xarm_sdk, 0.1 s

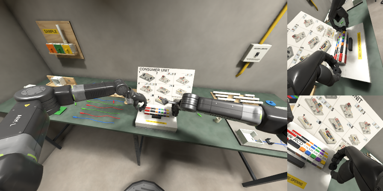R 517 -113 86, 0 1 -100, 100 0 0, 25, tips 10 27 123, 24 67 125, 6 67 123, -10 42 57, -22 42 52. L 516 112 88, -1 1 -100, -56 83 1, 17, tips 15 -30 124, 24 -62 125, 6 -63 124, -10 -42 56, -22 -42 51. Base. Head 10 39. Camera 87 14 573, 75 13 -65, 17 -99 0
right.set_servo_cartesian([516.6, -113.3, 86.4, 179.8, -0.5, 90.2])
right.set_gripper_position(224)
right.move_thumb(10.3, 26.6, 123.1)
right.move_index(24.4, 67.4, 125.3)
right.move_middle(5.7, 66.6, 122.6)
right.move_ring(-9.7, 41.5, 56.6)
right.move_little(-22.2, 41.7, 51.7)
left.set_servo_cartesian([515.6, 111.8, 87.6, 179.2, -0.1, -145.8])
left.set_gripper_position(154)
left.move_thumb(15.0, -30.3, 123.7)
left.move_index(23.5, -62.3, 124.9)
left.move_middle(5.6, -63.0, 123.7)
left.move_ring(-9.9, -42.3, 56.1)
left.move_little(-21.7, -41.6, 50.9)
base.move(0.0, 0.0, 0.0)
head.move(9.7, 39.0)

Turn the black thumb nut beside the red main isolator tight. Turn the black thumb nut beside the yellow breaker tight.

right.set_servo_cartesian([516.7, -113.3, 86.2, 179.9, -0.4, 90.3])
right.set_gripper_position(244)
right.move_thumb(11.3, 24.7, 123.6)
right.move_index(24.4, 69.3, 125.3)
right.move_middle(5.7, 66.4, 123.6)
right.move_ring(-9.7, 40.5, 57.9)
right.move_little(-22.1, 41.7, 52.7)
left.set_servo_cartesian([517.0, 111.7, 87.8, 179.9, -0.1, -159.7])
left.set_gripper_position(21)
left.move_thumb(15.8, -51.4, 116.1)
left.move_index(21.5, -51.1, 121.4)
left.move_middle(5.5, -56.7, 121.1)
left.move_ring(-10.4, -41.8, 56.6)
left.move_little(-21.0, -40.7, 51.6)
base.move(0.1, 0.0, 0.0)
head.move(9.6, 38.9)
